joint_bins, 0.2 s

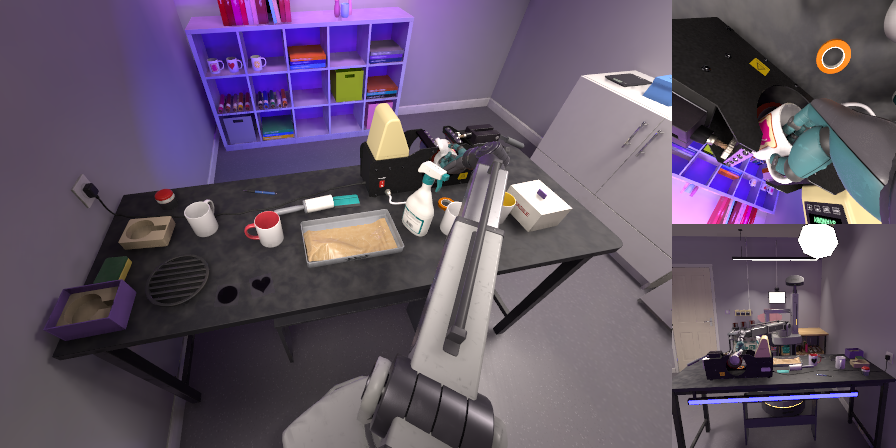R joints 46 91 201 42 -55 129, 723 -515 179, 99 -11 1, 2 9 -100, 20, tips 15 30 122, 23 64 123, 6 65 123, -9 31 78, -19 32 70. Torso joints 629. Base. Camera 28 144 757, 63 -21 -75, -32 -95 0

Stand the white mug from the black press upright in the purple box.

128 128 128 128 128 128 26 128 131 128 128 126 127 128 125 128 128 128 128 128 128 128 128 128 128 128
